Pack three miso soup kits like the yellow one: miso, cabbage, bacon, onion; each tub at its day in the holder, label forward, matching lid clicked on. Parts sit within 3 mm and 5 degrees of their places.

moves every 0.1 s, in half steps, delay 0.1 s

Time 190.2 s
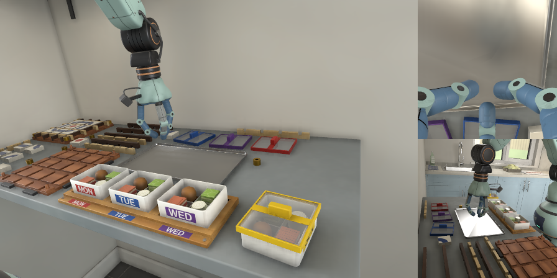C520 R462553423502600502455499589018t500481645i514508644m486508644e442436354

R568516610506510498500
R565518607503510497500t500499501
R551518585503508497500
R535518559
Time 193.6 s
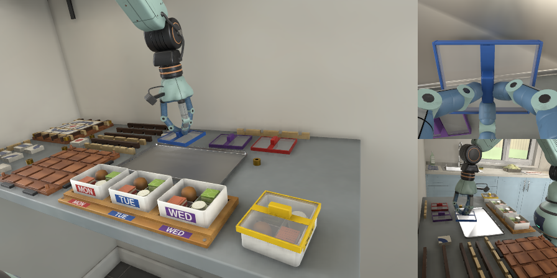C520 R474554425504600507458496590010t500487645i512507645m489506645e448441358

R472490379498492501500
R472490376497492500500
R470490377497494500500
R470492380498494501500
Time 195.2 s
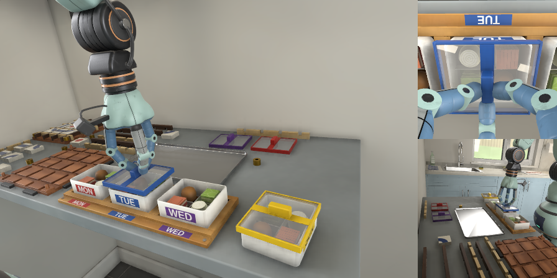C520 R461552367502600504447498585010t500487645i512506645m490506644e437417322

R501508502
R500508500
R500508500
R500508500
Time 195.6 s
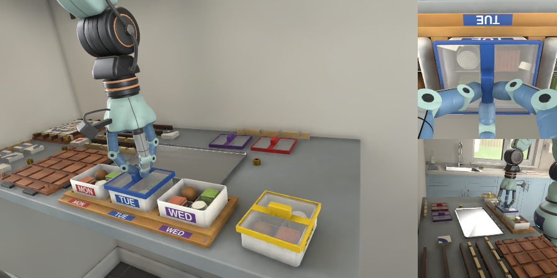C520 R461554368502600503447499585010t500487645i512506645m490506644e438418325

R500506500
hold
hold
R500506500
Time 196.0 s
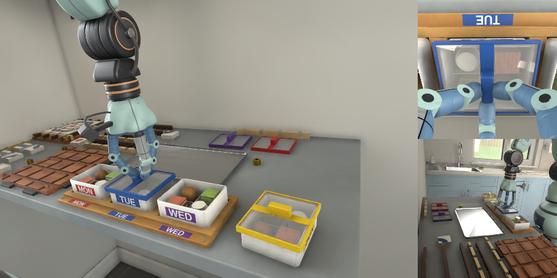C520 R461555368502600503447499585010t500487645i512506645m490506644e439419326

R500514500
R500518500i490493494m508495496
R499520498
R499520498i489495495m509495496
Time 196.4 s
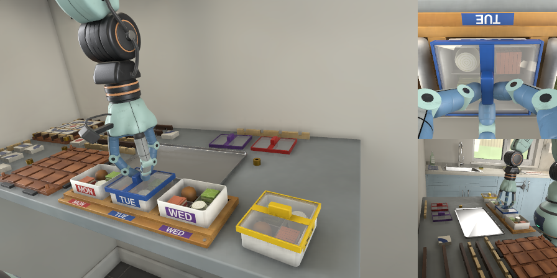C520 R461556368502600503447498585009t500487645i512506644m490505643e440419326

hold
hold
hold
hold
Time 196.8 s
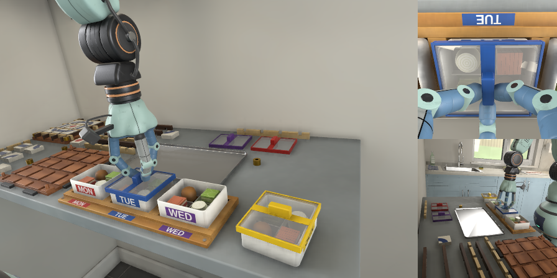C520 R461556368502600503447499585009t500488644i511508644m490506644e440419327

R500508500t500505498i493495497m506496497
R498502501t500501500i498499500m501499500
R500496500t500499500i501501500m499501500
R500492500t500497499i502502499m497502500
Rt500498499i502501499
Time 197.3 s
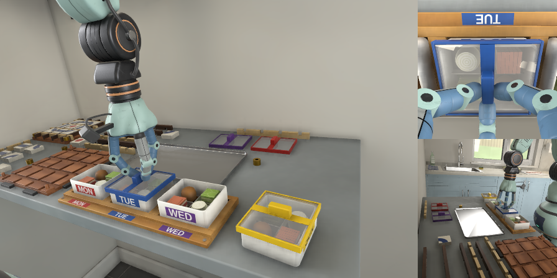C520 R461556368502600503447499585011t500486645i512508645m489506644e439419326

R500496500
Rt500499500m498501500
Rt500497502i502500502m497502502
R501498502t500496502i503501502m496502502
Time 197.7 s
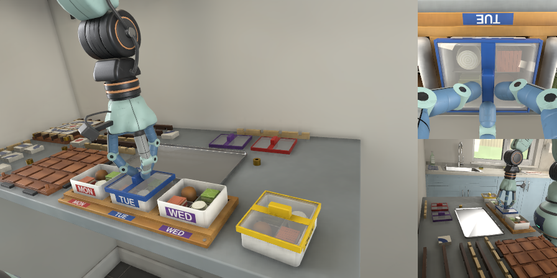C520 R461555368502600503447499585016t500484644i514509644m487508644e439419325

R505484509i503501502m496502502
R514470520t500498501i502501501
R532476546500498500500t500498501m498501501
R552492574i501500500
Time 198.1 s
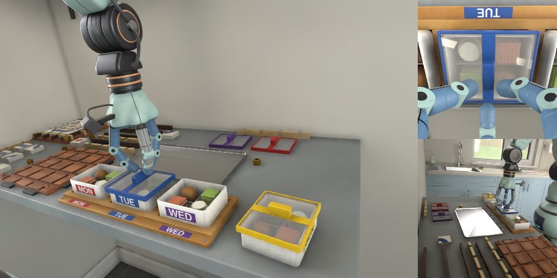C520 R463551370502600503447499585023t500480646i517510646m483510646e438418324

R564506589i501500500
R569512596502498499500
R569514596
R568512594504498499500
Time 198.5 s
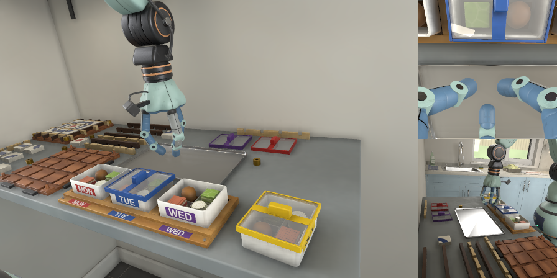C520 R475551388502600503446499584025t500479647i518510646m482510646e446425336

R568512597
R569514598503498497500
R568514597
R569512596503498497500
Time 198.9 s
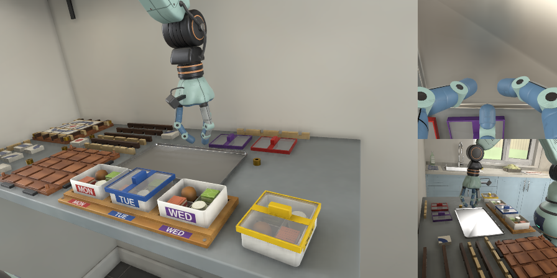C520 R490554409502600504445498583025t500479647i518510646m482510646e455437349

R568512594
R564514589504498499500
R549516571
R534516545
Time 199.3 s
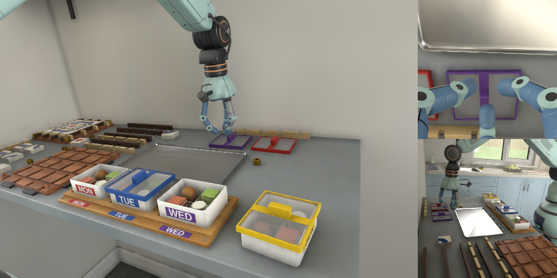C520 R505556430502600505443497582026t500479647i518510646m482510646e463454361

R516510523
hold
R500500500
hold
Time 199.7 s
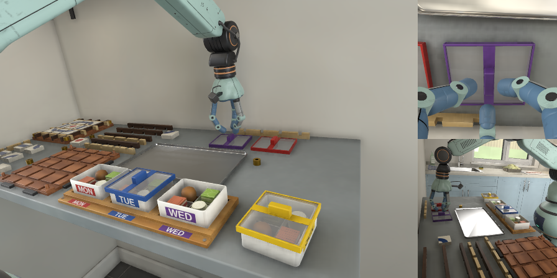C520 R509558436502600506443496582026t500479647i518510646m482510646e465462365

R501502502
R501512507
R502522512
R502526509
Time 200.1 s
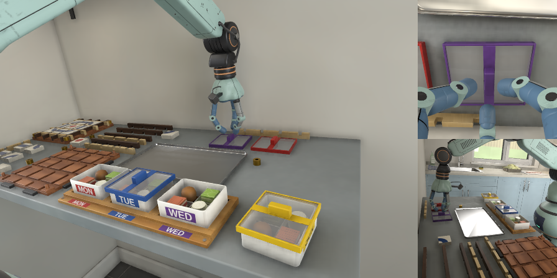C520 R509559436503600506443496582026t500479647i518510646m482510646e465463365

R502524506
R501514502
R500506500
hold
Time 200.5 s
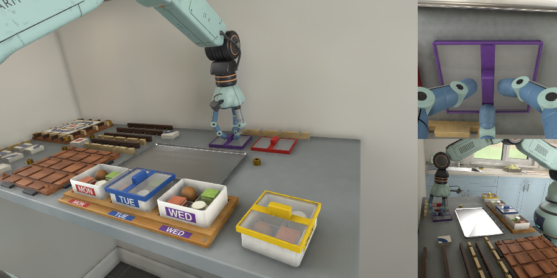C520 R510564438503600506443496582026t500479647i518510646m482510646e466466367

Rt500505500i496498500m504498500
hold
Rt500506500i496498500m504497500
Rt500502499i499499499m501499499
Rt500505498i495497498m505497498
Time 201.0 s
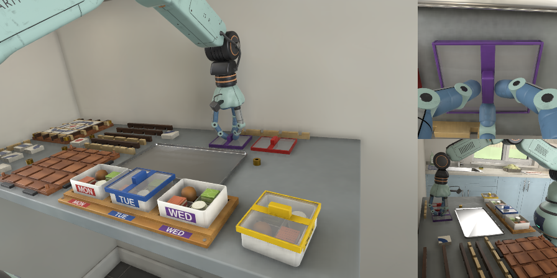C520 R510564438503600506443496582017t500484647i515509647m486508647e466466367

Rt500501500i498499500m502499500
Rt500504499i496497499m504498499
Rt500507497i491495496m508495496
Rt500510495i488493493m512493493
Rt500508496i490494494m509495495
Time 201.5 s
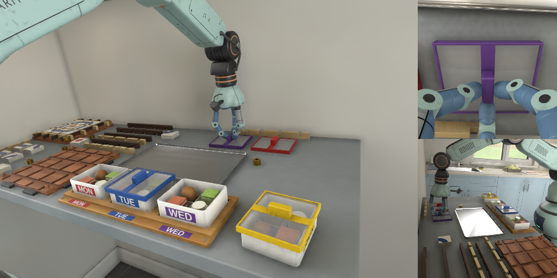C520 R510564438503600506443496582012t500487646i512508646m488507646e466466367

Rt500507497i492494495m507496496
Rt500506497i493495496
hold
R499496498
R497476493m506497496
R495454481
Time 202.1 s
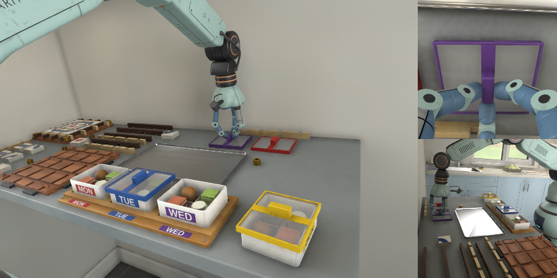C520 R510564438503600506443496582010t500487646i512507646m489506645e466466367

R489444448
R478450412500502500500t500507497i492493495m508496496
R472468392t500508496i490493494m509495496
R469484381
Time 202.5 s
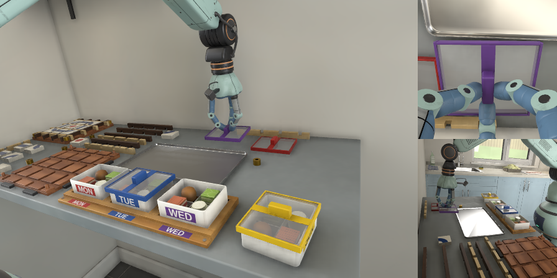C520 R507554427503600507444496583010t500487646i512507646m489506645e463451358

R468492377498502501500i490493494
R468494377
R468494377498502501500i491493494m508496495
R469494379t500507497i492493495m507496496
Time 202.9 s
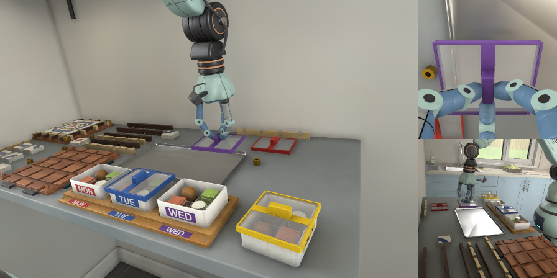C520 R500551400503600507445496583010t500487646i512507646m489506645e457434343

R469494381497502500500
R469494379
R469496379498502501500
R471498385
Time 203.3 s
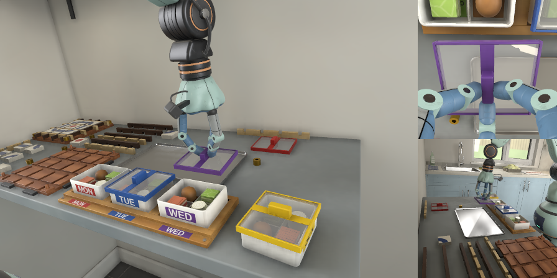C520 R493550374504600507446496584010t500487646i512507646m489506645e450423328

R476504409498502501500
R484508439
R493508469i492494495m506497497
hold
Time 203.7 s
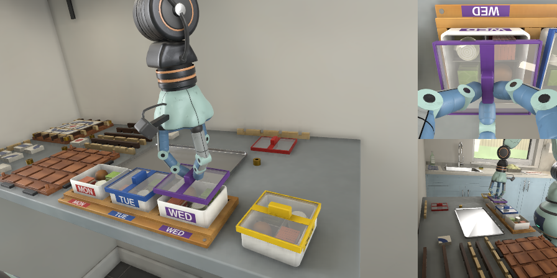C520 R488551354503600507447496585010t500487646i512507646m489506645e445418319

hold
hold
R501506504493502501500
R502510506487504503500
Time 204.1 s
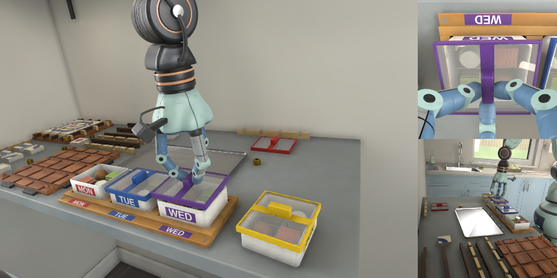C520 R488551352503600506447496585010t500487646i512507646m489506645e445418319

R502510506
R501510502m505496497
R499508498
R499506498
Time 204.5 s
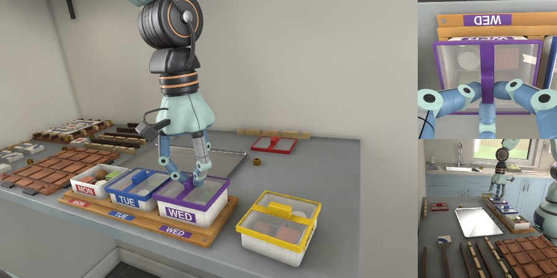C520 R488554353502600500449501586010t500487646i512507646m489506645e448420322

R500506500m506497497
R501506502
R500504500
hold
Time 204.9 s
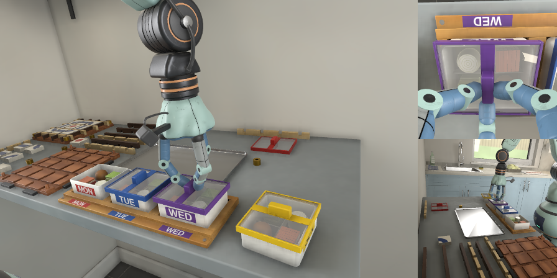C520 R488555353502600501448501586010t500487646i512507645m489506645e449421323

hold
hold
R500506500
R500514500
R500518500
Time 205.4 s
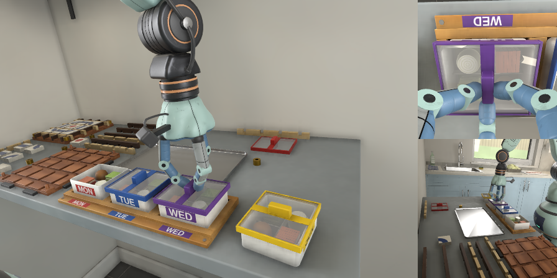C520 R488556353502600501448500586010t500487646i512507645m489506645e449421323

R500520500t500508496i490495495m508495495
R500520500t500508496i489494495m510494495
Ri489493494
hold
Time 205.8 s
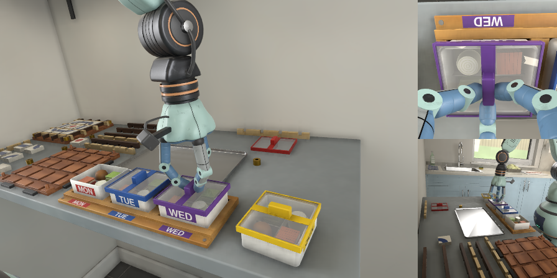C520 R488556353502600500448501586009t500488645i512508644m490506644e450421324

hold
R498510501t500504499i494496498m505497498
R500502503t500500501i500500501m501500500
R500498503t500498500i502501500m498501500
R501494502t500497499i503502499m497502500
R500494500i502501499m497502500
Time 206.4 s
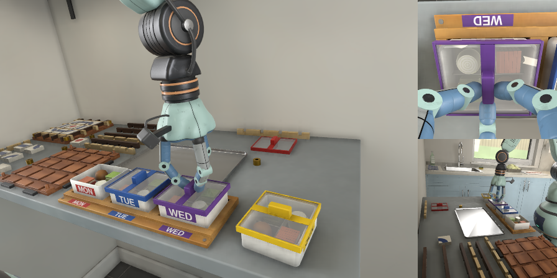C520 R488556353502600500448501586012t500486646i513508646m489506645e449421323

R500496500
Rt500497501i501500501m498501501
Rt500496501i502501501m497502501
R501498502t500496501i503501501m496502501
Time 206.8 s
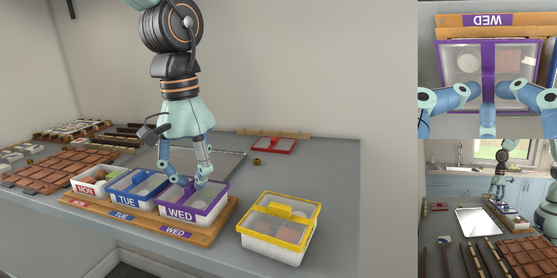C520 R488555353502600501448501586018t500483645i515509645m486508645e449421323

R506482508t500497501i502501501m497502501
R514466520m498501501
R534470545i501500501
R555482571502500499500
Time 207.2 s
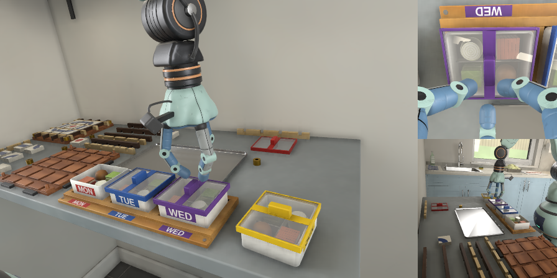C520 R491550357502600501448500586025t500479646i517510646m483510646e447420322

R566498588m499500500
R570510593503500500500
R571516597
R570516593503502497500
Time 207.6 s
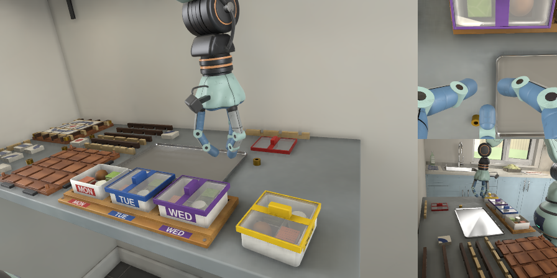C520 R505550376502600502449500586026t500479646i518510647m482510646e456427331

R570516593
R571516594504500499500
R570516593504500499500
R572518596
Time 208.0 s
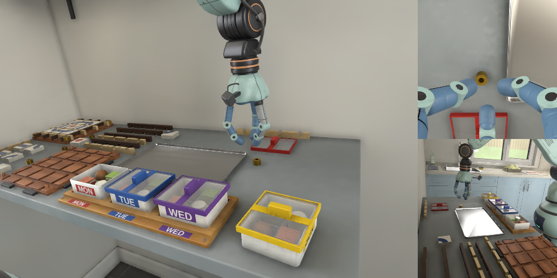C520 R520553397502600503449498586026t500479646i518510647m482510646e467440343

R571518594505500496500
R566518588
R551518569504502499500
R535518546
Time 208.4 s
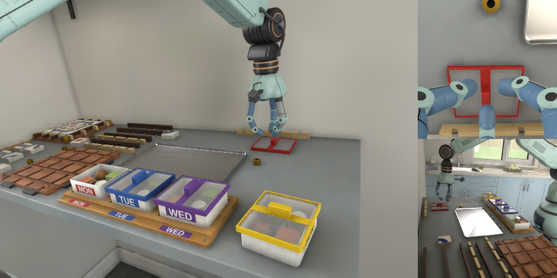C520 R535557416503600504449498586026t500479646i518510647m482510646e476459354

R519512523
hold
hold
hold
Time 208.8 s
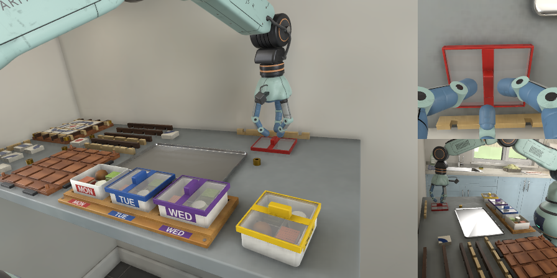C520 R538559421503600506450497586026t500479646i518510647m482510646e479469358

R503510507502498499500
R507522515502496499500
R506526513
R502524506
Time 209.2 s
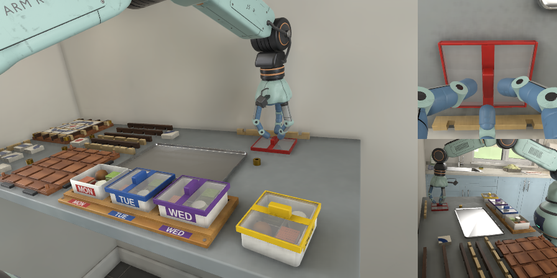C520 R539562423503600506448496586026t500479646i518510647m482510646e480471359

R501514502
R500506500
hold
Rt500504500i496498500m504498500
hold
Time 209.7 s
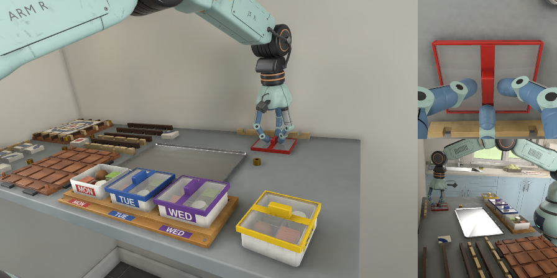C520 R539564423504600506448496586026t500479646i518510647m482510646e480474360

Rt500504500i495497500
Rt500504500m504498500
Rt500503499i496497498m504498498
Rt500502500i499499500m502499500
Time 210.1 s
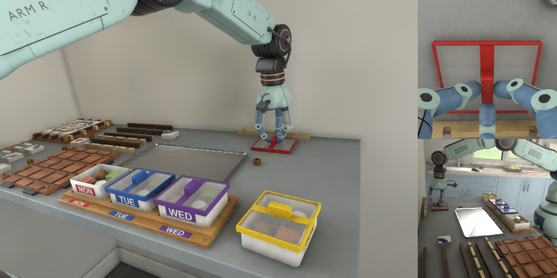C520 R539564423504600506448496586015t500484646i513508647m486508646e480474360

Rt500503498i495497497m504498498
Rt500507497i490494495m508495496
Rt500510495i486492492m512493493
hold
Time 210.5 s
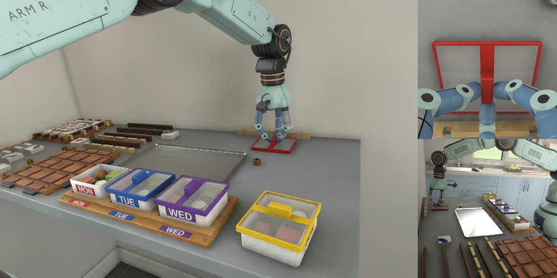C520 R539564423504600506448496586011t500486646i511507646m489507645e480474360

Rt500507497i490494495m508496496
Rt500505498i493495496m506497497
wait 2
R493476498t500506497
R482452494
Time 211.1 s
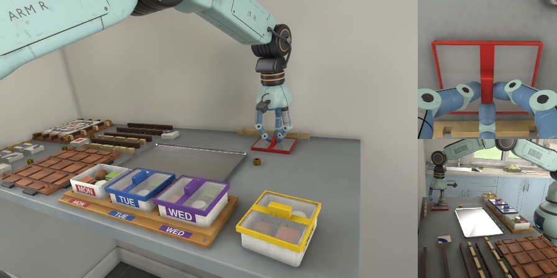C520 R539564423503600506448496586011t500486646i511507646m489506645e480474360

R451444481
R420452467
R398466459498498501500i492494495
R388484457t500507496i490493494m508496495
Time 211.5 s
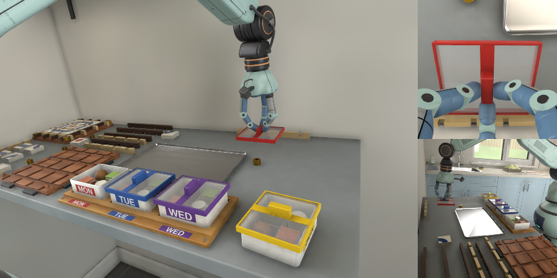C520 R526553418504600507448496585011t500486646i511507646m489506645e473458356

R385494456t500508496i489492494m509495495
R384496455t500509495i489492493m510494494
R383496453t500509496m509495495
R385494454
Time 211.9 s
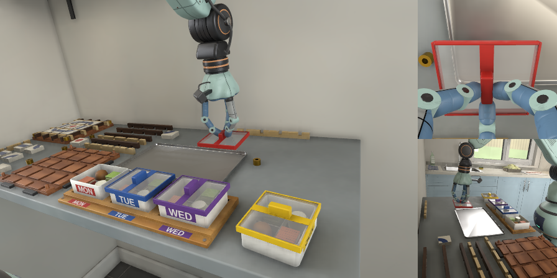C520 R501552408504600507448496585010t500486645i511506646m489506645e460439348

R385494454
R387496455498498501500
R384496455
R387496455
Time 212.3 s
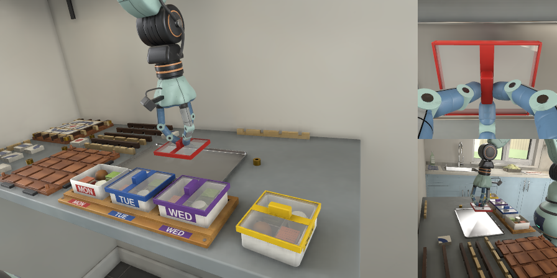C520 R475551398504600506447497585010t500486645i511506646m489506645e447428340

R388496457
R384496455
R388496457
R392500459
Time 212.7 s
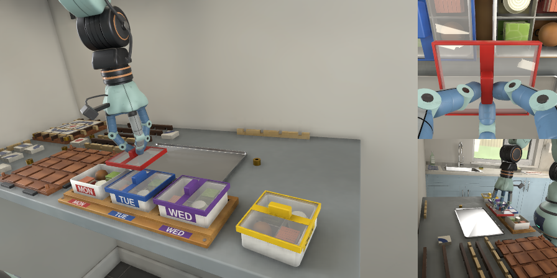C520 R450550388504600506447496585010t500486645i511506646m489506645e436421332

R416506465498498501500
R444510478
R471508490
Rt500506498i493494496m505497498
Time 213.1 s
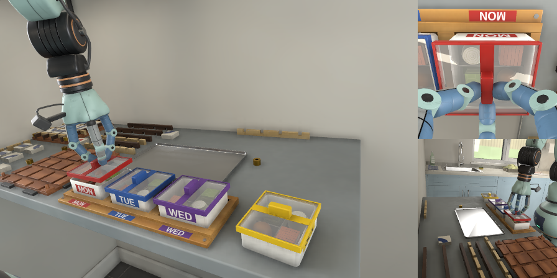C520 R434551381504600506446497584010t500486645i511506646m489506645e430418328

hold
Rt500506497
R498500501i493494496
R498504504495500504500
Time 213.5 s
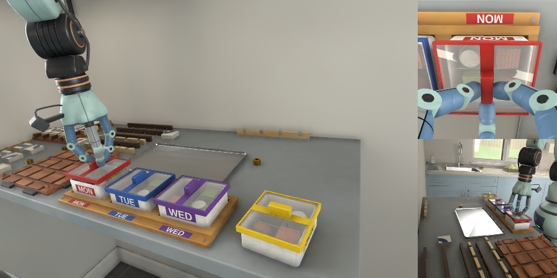C520 R434552381503600506446497584011t500486646i511506646m489506645e430418328

R499510506491500505500t500505497i494494496m504498497
R501512504493500503500t500506497m505497497
R498510501i493494496
R500506500
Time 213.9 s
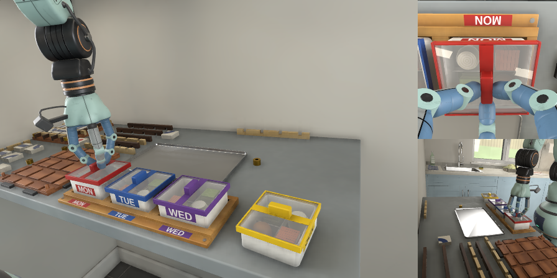C520 R434554382501600501446499584011t500486646i512506646m489506645e431420332

R500508500
R500508500
R500506500
hold
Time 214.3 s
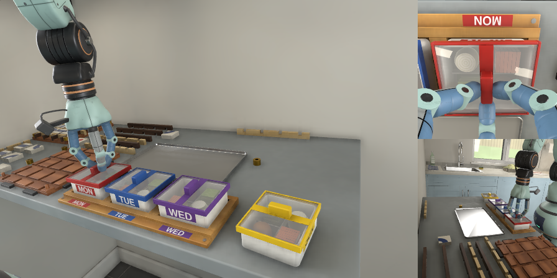C520 R433555382501600501446499584011t500486646i512506646m489506645e431420333

hold
hold
R498502501
R498508501
R500512500t500507497i493493495
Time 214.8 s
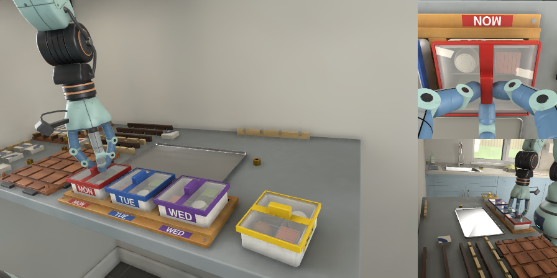C520 R433555382501600501446499584011t500486646i511506646m489506645e431420334

R500516500t500508496i491493495m507496497
R500522500t500509496i490492494m508496496
Ri488493494m510495495
hold
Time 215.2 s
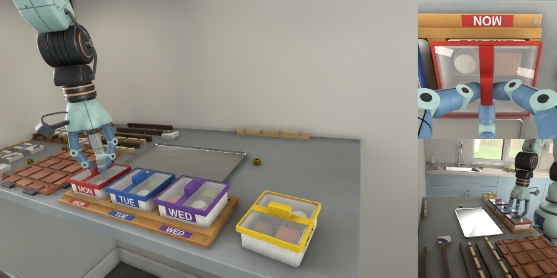C520 R433556382501600501446499584010t500486645i511506645m489506644e431421335

hold
R498512501t500504498i494497497m505497497
R500504503t500499500i500499500m500499500
R500498503t500498500i502501500m498501500
R500494500t500497500i503502500m497502500
R500494500
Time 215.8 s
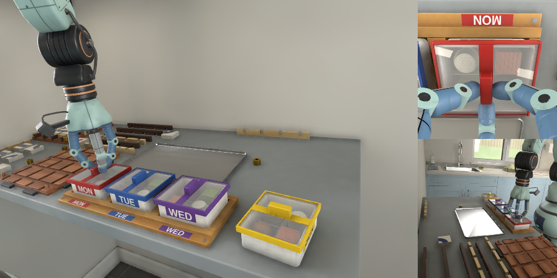C520 R433556382501600501446499584013t500484645i512506645m489506644e431421334

hold
Ri503502500m498502501
Rt500498501i503502501m497502502
R500496500i503502501m496502502
